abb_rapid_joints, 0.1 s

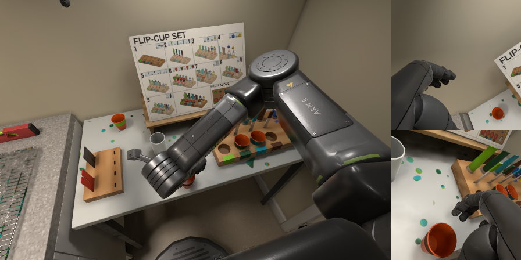R joints 88 14 -113 124 59 -106 157, 325 -74 93, 0 0 -100, 73 -68 0, 70, tips 15 4 125, 24 89 126, 6 89 125, -10 40 66, -22 39 59. L joints 106 12 -55 61 56 -105 38, 582 93 513, 0 0 -100, -100 0 0, 96, tips 15 12 123, 21 -106 124, 4 -106 125, -13 -107 122, -28 -104 102. Torso joints 350. Base. Head -17 50. Camera 71 -23 617, 61 -19 -77, -29 -96 0
T_ROB_R: MoveAbsJ [87.7,13.8,-113.3,124.4,59.2,-106.1,157.2], vmax, fine, tool0;
T_ROB_R: g_MoveTo 69.9;
T_ROB_R: Set_thumb [14.8,4.1,124.6];
T_ROB_R: Set_index [23.9,88.9,125.5];
T_ROB_R: Set_middle [6.5,88.9,125.0];
T_ROB_R: Set_ring [-9.6,40.0,66.0];
T_ROB_R: Set_little [-21.6,39.1,59.1];
T_ROB_L: MoveAbsJ [106.4,12.3,-54.6,61.4,56.2,-104.5,38.1], vmax, fine, tool0;
T_ROB_L: g_MoveTo 96.0;
T_ROB_L: Set_thumb [15.1,12.0,123.1];
T_ROB_L: Set_index [21.1,-105.7,124.2];
T_ROB_L: Set_middle [4.0,-106.2,125.3];
T_ROB_L: Set_ring [-12.5,-106.9,121.5];
T_ROB_L: Set_little [-28.1,-104.4,102.2];
Set_torso [349.9];
Set_base [0.0,0.0,0.0];
Set_head [-17.1,49.9];

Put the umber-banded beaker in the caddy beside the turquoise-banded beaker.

T_ROB_R: MoveAbsJ [86.7,13.5,-114.2,123.6,58.0,-105.6,157.3], vmax, fine, tool0;
T_ROB_R: g_MoveTo 69.8;
T_ROB_R: Set_thumb [14.8,3.9,124.6];
T_ROB_R: Set_index [23.9,89.1,125.5];
T_ROB_R: Set_middle [6.5,89.1,125.0];
T_ROB_R: Set_ring [-9.7,40.1,65.7];
T_ROB_R: Set_little [-21.4,39.2,59.0];
Set_head [-17.0,49.9];
